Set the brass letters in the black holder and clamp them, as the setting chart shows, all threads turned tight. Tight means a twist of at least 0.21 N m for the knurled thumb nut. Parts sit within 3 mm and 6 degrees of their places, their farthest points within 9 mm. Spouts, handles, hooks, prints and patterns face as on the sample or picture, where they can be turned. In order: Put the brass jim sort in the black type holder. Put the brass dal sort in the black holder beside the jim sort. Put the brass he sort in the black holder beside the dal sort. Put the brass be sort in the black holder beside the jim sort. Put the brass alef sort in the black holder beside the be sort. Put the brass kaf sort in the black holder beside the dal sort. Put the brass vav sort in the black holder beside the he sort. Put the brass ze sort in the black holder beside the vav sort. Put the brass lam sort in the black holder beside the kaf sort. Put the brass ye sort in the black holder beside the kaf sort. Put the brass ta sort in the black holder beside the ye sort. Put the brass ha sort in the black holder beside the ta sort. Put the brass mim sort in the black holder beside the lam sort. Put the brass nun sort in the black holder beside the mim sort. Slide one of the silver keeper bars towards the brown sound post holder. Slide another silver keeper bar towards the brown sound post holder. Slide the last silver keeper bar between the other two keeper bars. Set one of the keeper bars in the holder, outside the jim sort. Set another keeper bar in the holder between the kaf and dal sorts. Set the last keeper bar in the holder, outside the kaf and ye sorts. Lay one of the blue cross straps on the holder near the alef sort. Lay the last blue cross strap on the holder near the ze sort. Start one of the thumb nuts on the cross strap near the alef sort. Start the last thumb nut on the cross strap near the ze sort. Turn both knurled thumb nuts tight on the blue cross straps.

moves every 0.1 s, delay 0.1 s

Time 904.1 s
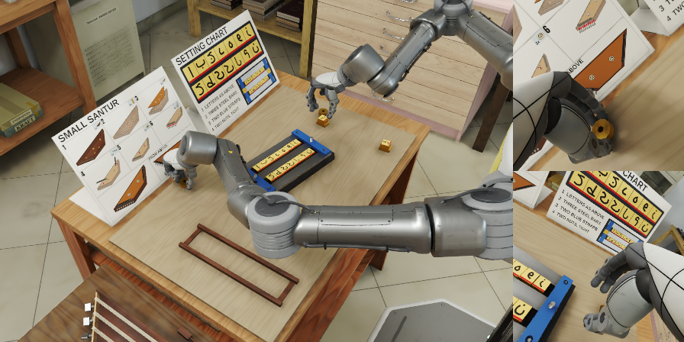C545 R547723538500600500432500573040t514523634i526579636m507579635r489543571e638663570 L447752493500600500569500428024t515470634i526429636m507429635r489457570e509686398

L502497499t502479493r500500497
L502491499t502479494i498512497m499511496r500500497
L502482499500499500500t502479494m500511496r500500497
L505470499500498500500t502479494i498512496r500500497e497484500
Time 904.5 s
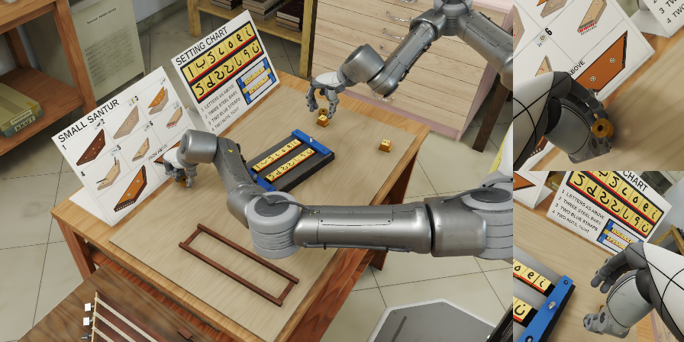C545 R547723538500600500432500573040t514523634i526579636m507579635r489543571e638663570 L448748493500600500569500428023t515469634i526430636m506430635r489457566e509685397

L511463499500496500500t502479493r500499497e496479497
L521463498500492500500t502479493r500499497
L532472497499488500500t502478493i498511497r500499497
L543483497499484500500t502478493
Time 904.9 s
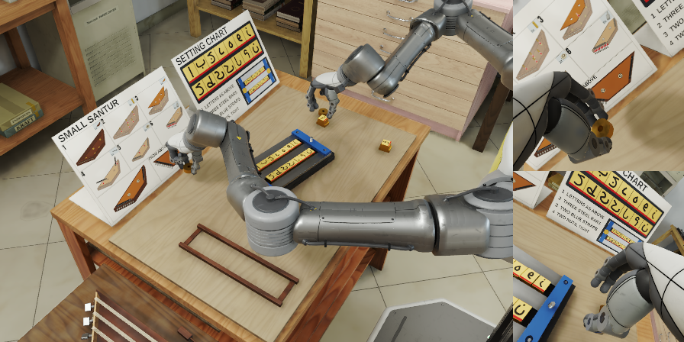C545 R547723538500600500432500573040t514523634i526579636m507579635r489543571e638663570 L458733492499600500579500439023t515470634i526430636m507430635r489455562e507677392

L550493497500481499500t502478494r500499498
L553498496500479499500t501479493
L554499497500479499500t501479493r500498499e501504508
L554500497499479499500t501479493e501502516
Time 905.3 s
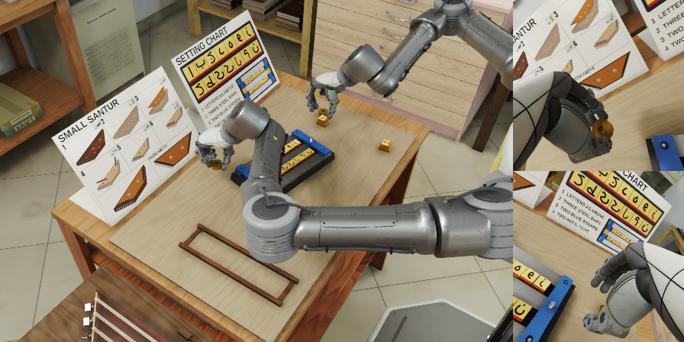C545 R547723538500600500432500573040t514523634i526579636m507579635r489543571e638663570 L478732490500600501593500462023t515469634i526430636m507430635r489454560e507678390

L550500497499481499500t501479493
L543500498499484499500t501479493
L533499498499488499500t501479493
L520502498499492499500t501479493
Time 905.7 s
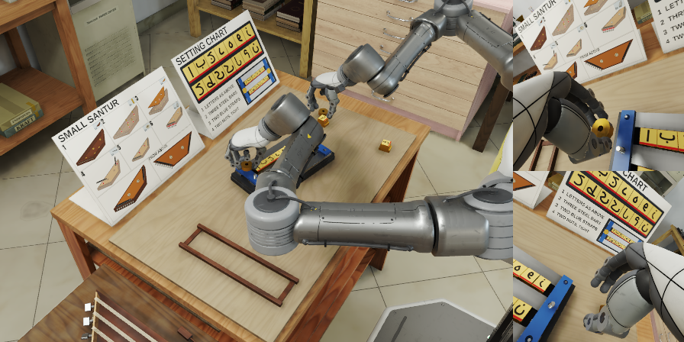C545 R547723538500600500432500573040t514523634i526579636m507579635r489543571e638663570 L496732489500600501599500486023t515469634i526430636m507430635r489453560e508680396

L511504499499496500500t501479494
L505506500t501479494
L502506500499500499500t501479494
Lt501479493m500510496
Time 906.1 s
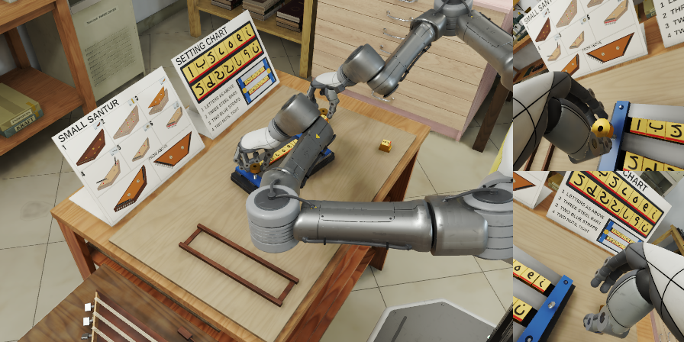C545 R547723538500600500432500573040t514523634i526579636m507579635r489543571e638663570 L498735489501600500599499489023t515470634i526430636m507430635r489453560e509682398

Lt501478493
Lt501479493
Lt501479493
L501500499t501479493
L500501499t501479493
L500502498t501479494
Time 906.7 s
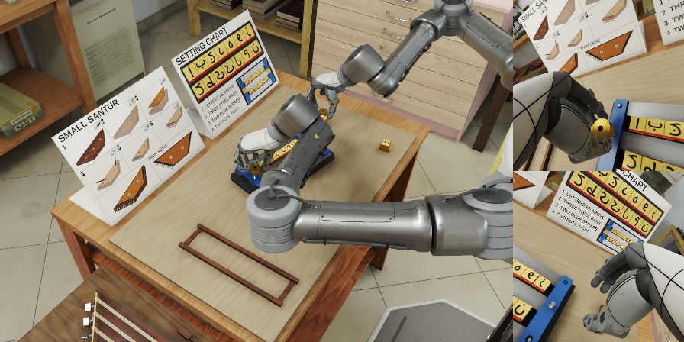C545 R547723538500600500432500573040t514523634i526579636m507579635r489543571e638663570 L498735489501600500599499489023t515470634i526430636m507430635r489453560e509682398

L501502498t501479494
L501503499t501479494
L501503499t501479493
L501504499501500501500t501479493
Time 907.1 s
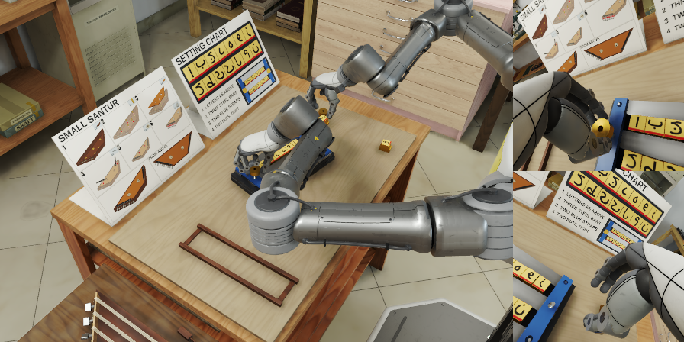C545 R547723538500600500432500573040t514523634i526579636m507579635r489543571e638663570 L498737489501600500599499489023t515470634i526430636m507430635r489453560e509683398

L501504499t501479493
L501504500t501479493
L501504500t501479494
L501503499t501479494
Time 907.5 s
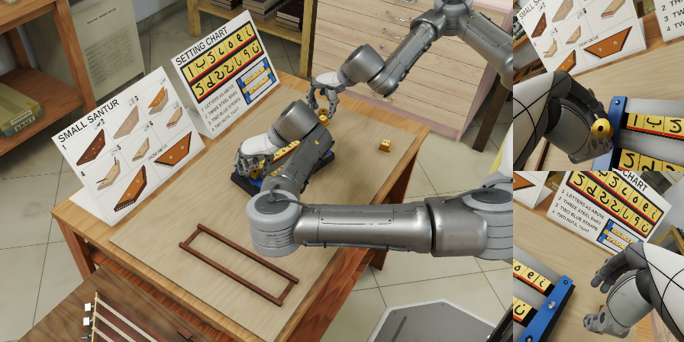C545 R547723538500600500432500573040t514523634i526579636m507579635r489543571e638663570 L498739489500600500599500489023t515470634i526430636m507430635r489453560e509685397

Lt501479494
Lt501478494
Lt501478494
Lt501478493
R501499500500499500500t500498500i499501500m500501500 Lt501478493
R501500503500497500500t499497500i499503500m500503500 Lt501478493
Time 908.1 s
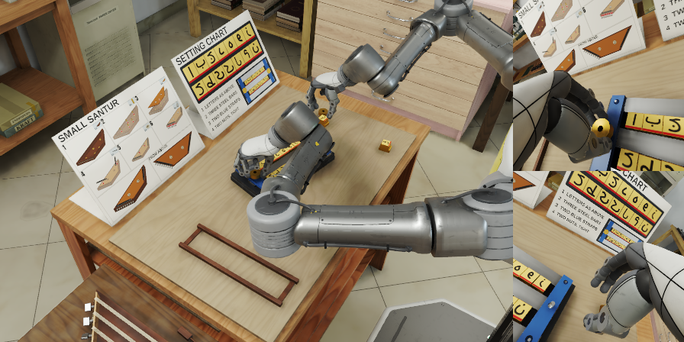C545 R548723538500600500431500573042t514522634i526580636m507580635r489543571e638663570 L498740489500600501599500489023t515470634i526430636m507430635r489453560e509685397

R503502510500494500500 Lt501479493
R505505520500488500500 Lt501478493i498511496
R507508530500481500500 Lt501479493
R509510539500475500500e542498510 Lt501479494
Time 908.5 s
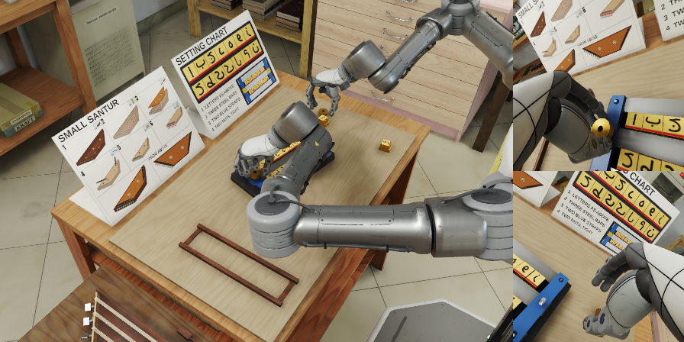C545 R549726546501600500420500560046t514520634i525582636m507582635r489543571e648664573 L498740489500600501599500489023t515470634i526430635m507430635r489453560e509685397

R510511545500472501500e541495507 Lt501479494
R511512547499470501500 Lt501478494
R510513544499472500500 Lt501478494
R508513538500476501500 Lt501478494
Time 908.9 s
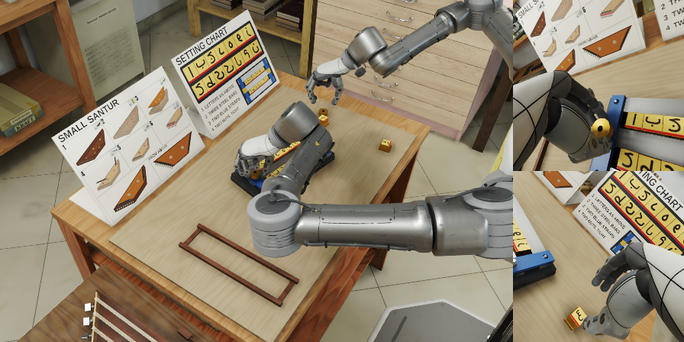C545 R553732565501600500402501521046t513520634i525582636m507582635r489543571e663661575 L498740489500600500599500489023t515470634i526430635m507430635r489453560e509685397

R506516529500482501500 Lt501478493
R504520518500489501500 Lt501478493
R502520509501494501500 Lt500478493
R502516503 Lt500478493
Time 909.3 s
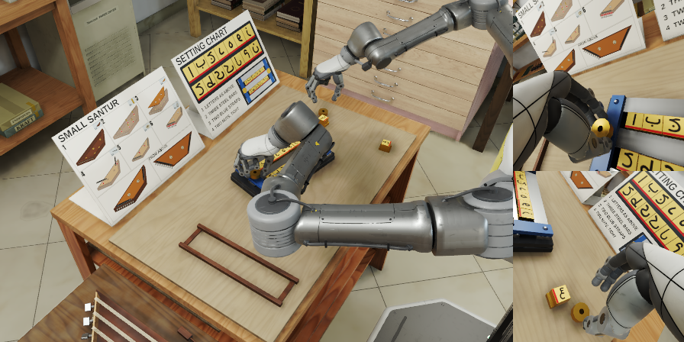C545 R555740574500600500400500502046t513520634i525582636m507582635r489543571e665662576 L498740489500600500599500489023t515470634i526430635m507430635r489453560e509685397

R501509499 Lt500479493
R500503498 Lt500478493m500509497
Lt500478493
R500498499500500500500 Lt500479494i498511497
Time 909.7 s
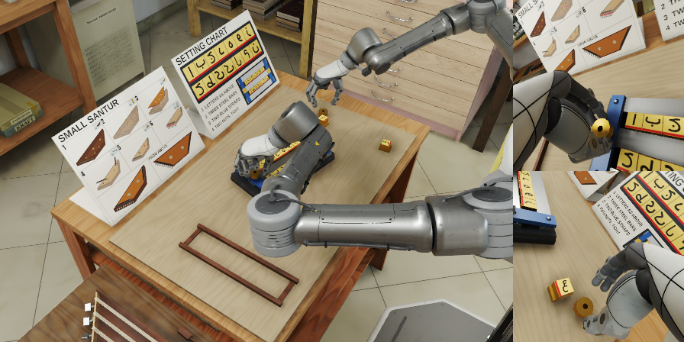C545 R555743575500600500400500501046t513520634i525582636m507582635r489543571e665664576 L498740489500600500599500489023t515470634i526430635m507430635r489453560e509685397

Lt500478494
Lt500478494
Lt500478494
Lt500478493
R500499498 Lt500478493
R499499497 Lt500478493
Lt500479493
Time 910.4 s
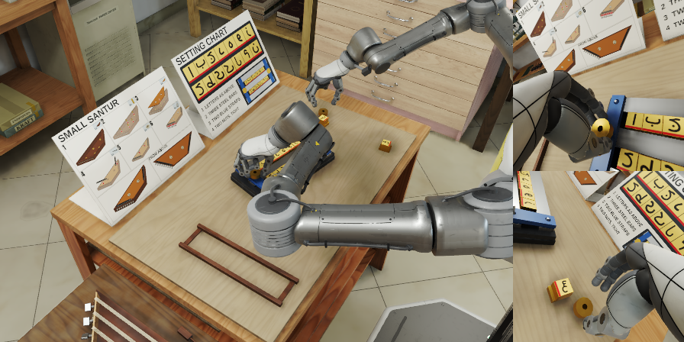C545 R555742574500600500400500501046t513520634i525582636m507582635r489543571e664664576 L498740489500600500599500489023t515470634i526430635m507430635r489453560e509685397

Lt500479493
Lt500479493
Rt500502500i500498500m500499500 Lt500479494
R501504500t500503500i500499500m499500500 Lt500478494
R502511500t501509498i500496499m500497499r500500499 Lt500478494
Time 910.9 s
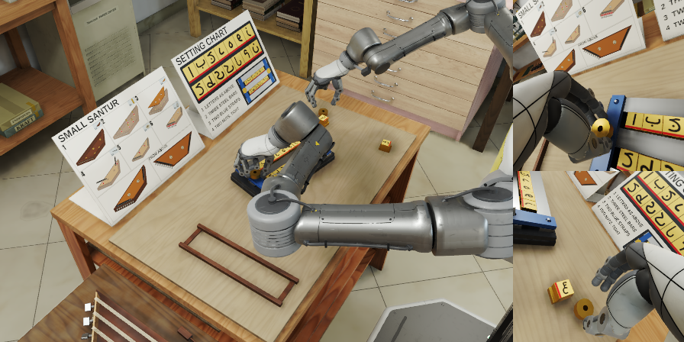C545 R555743574500600500400500501044t514521634i525581636m507582635r489543571e664664576 L498740489500600500599500489024t515470634i526430635m507430635r489453560e509685397

R502516499t500501500i500498500m500498500r500500501 Lt500478493
R501517499t500499500m500500501 Lt500478493
R501514499500501500500t500500501i500496500m500498501r500500501 Lt500478493
R500509499t501503500i500495500m500495500 Lt500479493
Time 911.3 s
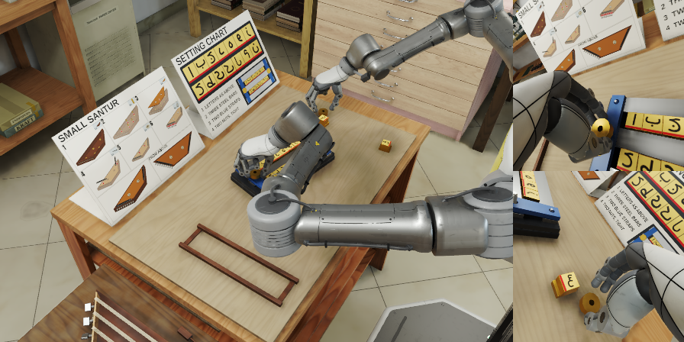C545 R555750575500600500400500501040t514523634i525579636m507581636r489543572e664669576 L498740489500600500599500489023t515470634i526430635m507430635r489453560e509685397

R500505499500500500500t501504500i500494500m500494500 Lt500479493
Rt501505500i500495500m500494500 Lt500479493
Ri500494500m500495500 Lt500478494
Rt501504500i500494500m500494500 Lt500478494
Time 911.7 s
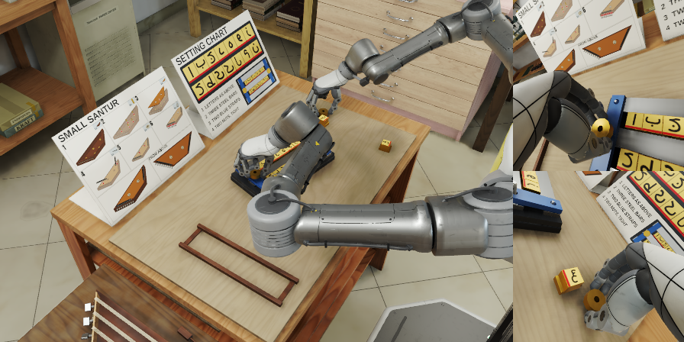C545 R555752575500600500400500502028t515528634i525572636m507573636r489543572e663670576 L498740489500600500599500489024t515470634i526430635m507430635r489453560e509685397

Rt500499500i500499500m500494500 Lt500478494
Rt500501499i500498499m500499499 Lt500478493
Rt501510498i500495498m500498498r500500499 Lt500478493
Rt502519495i499491497m500495497r500500497 Lt500478493
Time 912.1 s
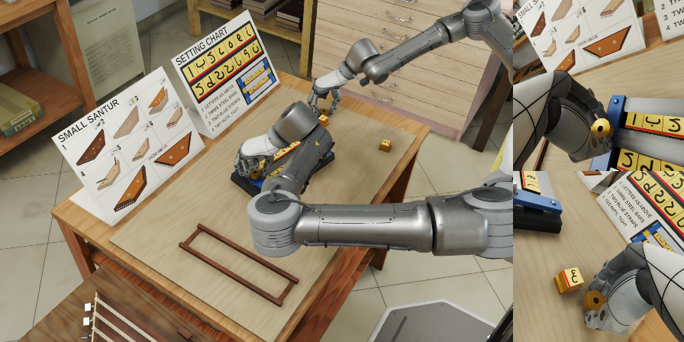C545 R555752575500600500400500502028t515527634i525570636m507571636r489543572e663670576 L498740489500600500599500489023t515470634i526430635m507430635r489453560e509685397

Rt502521494i499490497m500492497 Lt500478493
Rt502519495i498489497r500500497 Lt500478493
R501494498t501518495r500500497 Lt500478493
R501488498t501518495m499492497r500500497e497491500 Lt500479493e500501501
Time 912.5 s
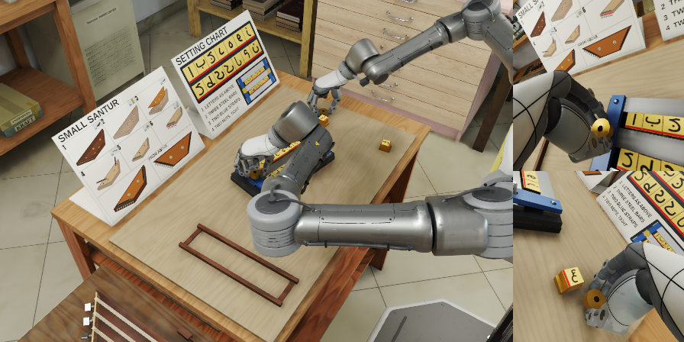C545 R555751574500600500400500502024t515530634i526570635m507570635r489543568e664669576 L498740489500600500599500489023t515470634i526430635m507430635r489453560e509685397

R499476496500499500500t502518495r500500497 Lt500478493
R497466492500496500500t502518495r500501497 Lt500479493
R495463480500491500500t502520494i498488497m500491497r500501497 Lt500478493
R491466467500485500500t502521494r500501497 Lt500478493
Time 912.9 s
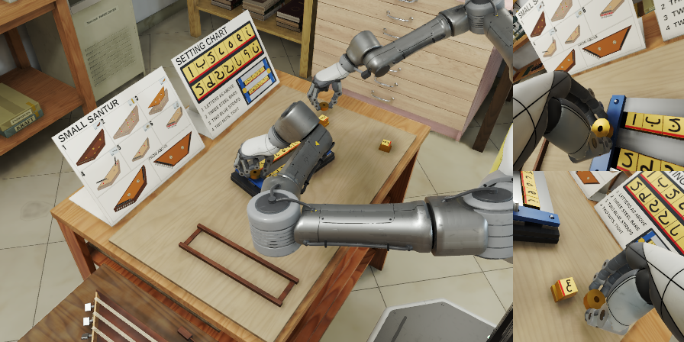C545 R554739571500600500400500495024t515530634i526570636m506570635r489544564e664661576 L498740489500600500599500489023t515470634i526430635m507430635r489453560e509685397

R486476454500478500500t502521494r500501497 Lt500479494
R483488446500474499500t502521494i498488496 Lt500479493
R482496442500472499500t502521494r500501498e462499494 Lt500479493
R482498442500472500500t502521494r500501499e462503493 Lt500479493
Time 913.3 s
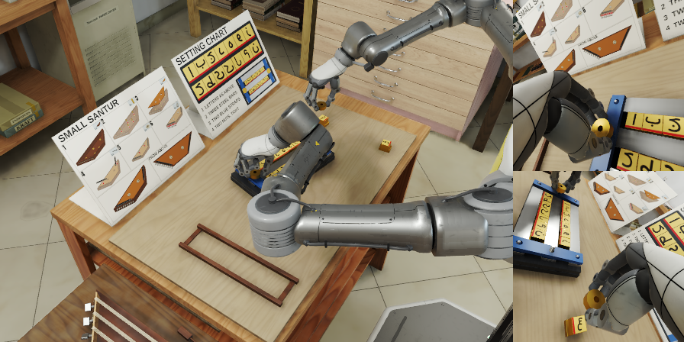C545 R548733552500600500406500465024t515530634i526569636m507570635r489545561e653658574 L498740489500600500599500489024t515470634i526430635m507430635r489453560e509685397

R484499446500475500500t502522494e463507492 Lt500478494
R487499454499478500500t502522494e467510492 Lt500478494
R491500468499485500500t502522494e474508493 Lt500478494
R495502482500492500500t502521493 Lt500478493
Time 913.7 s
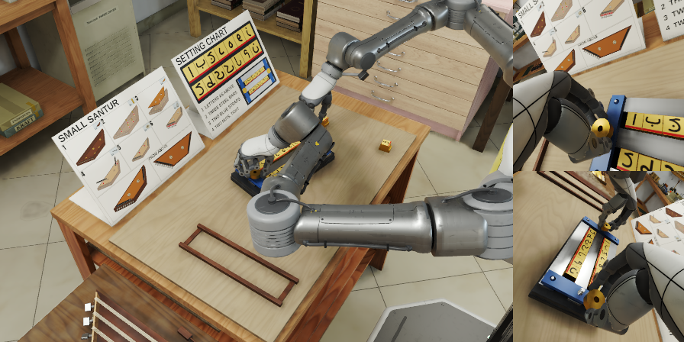C545 R541733530500600500426500433024t515530634i526569636m507570635r489546560e640660571 L498740489500600500599500489024t515470634i526430635m507430635r489453560e509685397

R499504491500496500500t502521493 Lt500478493
R500506497t502521493 Lt500478493
R500505499t502521493 Lt500478493
Rt502521494 Lt500478493
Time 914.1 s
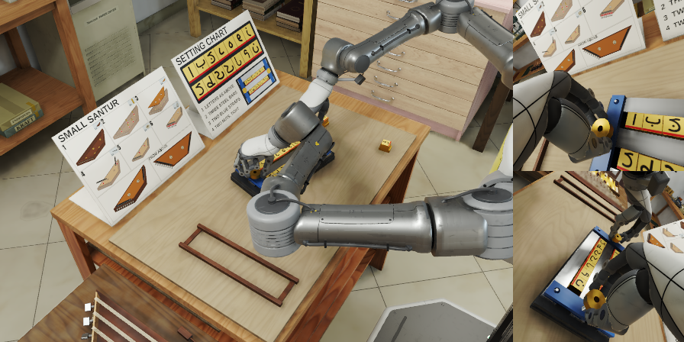C545 R541735528500600500428500430024t515530634i526569636m507570635r489546560e638662570 L498740489500600500599500489023t515470634i526430635m507430635r489453560e509685397

Rt502521494 Lt500478493
Rt501521494 Lt499478493
Rt501521494 Lt499478493
R501500500t502521494 Lt499478493
R501502501t501521494 Lt499478493
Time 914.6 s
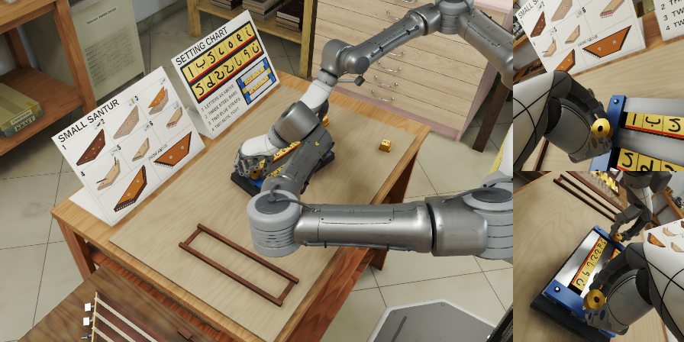C545 R541736529500600500428500430024t515530634i526569636m507570635r489546560e639662570 L498740489500600501599500489023t515470634i526430635m507430635r489453560e509685397

R501502501t501521494 Lt499478493
R501501500t501521494 Lt499478493
R500502499t501522494 Lt499478493
R500504499t501522494 Lt499478493
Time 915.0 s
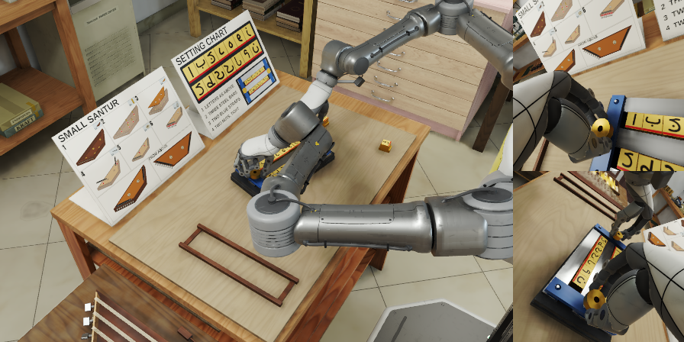C545 R541737529500600500428500431024t515530634i526569636m507570635r489546560e639663570 L498740489500600501599500489023t515470634i526430635m507430635r489453560e509685397

R501504499t501521493 Lt499478493
R501504499t501521493 Lt499478493
R501504499t501521493 Lt499478493
R501504499t501521494 Lt499478493
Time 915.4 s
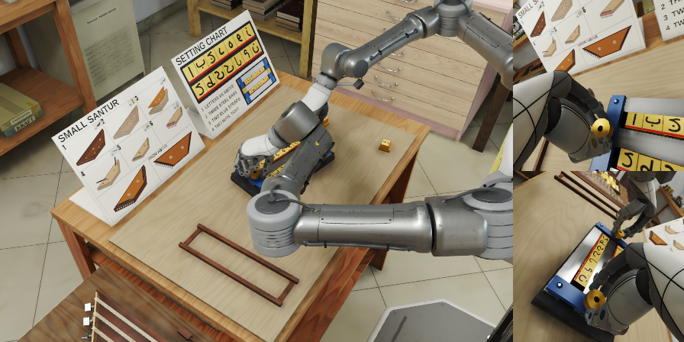C545 R541739529500600500428500431024t515530634i526570636m507570635r489546560e638664570 L498740489500600501599500489023t515470634i526430635m507430635r489453560e509685397

R501502499t501521494 Lt499478493
Rt501521494i498487496 Lt499478493
Rt501521494 Lt499478493
Rt501521493 Lt499478493
R501500499500501500500t501523493m500490496 Lt499477492m499510496
R501500500500506500500t502525492i498486495 L501501499500510500500t500475491i498513496m499511495
